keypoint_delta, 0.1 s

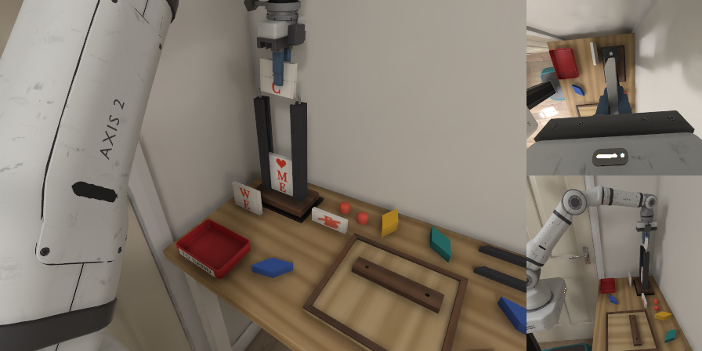R 26 178 675, -7 100 6, 62 0 78, 11. Base. Camera 526, -5 54 84, 100 8 0

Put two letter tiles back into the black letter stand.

R501504500506501509492501491 B500500500
